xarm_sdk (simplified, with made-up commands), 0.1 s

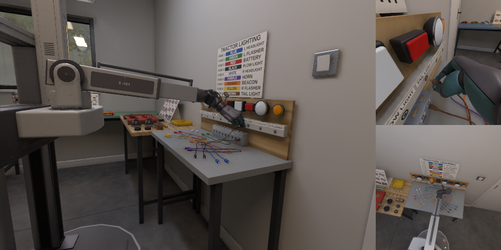R 852 58 909, 62 13 -77, 21 -98 0, 0, tips 15 41 122, 15 64 122, 7 33 70, -7 28 64, -17 31 56. Base. Camera 334 -853 1074, 23 96 -17, 97 -23 2
arm.set_servo_cartesian([851.9, 58.4, 909.3, 179.8, -39.3, 12.1])
arm.set_gripper_position(0)
arm.move_thumb(14.7, 41.3, 122.0)
arm.move_index(15.5, 63.8, 122.4)
arm.move_middle(6.5, 32.8, 70.4)
arm.move_ring(-7.5, 28.5, 63.7)
arm.move_little(-16.7, 31.0, 55.9)
base.move(0.0, 0.0, 0.0)

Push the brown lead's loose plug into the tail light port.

arm.set_servo_cartesian([858.2, 53.3, 905.3, 179.8, -39.3, 12.0])
arm.move_thumb(16.5, 52.2, 117.7)
arm.move_index(16.6, 54.1, 120.4)
arm.move_middle(6.6, 32.3, 69.3)
arm.move_ring(-7.9, 28.5, 63.0)
arm.move_little(-16.5, 31.2, 57.2)
base.move(0.1, 0.1, 0.0)
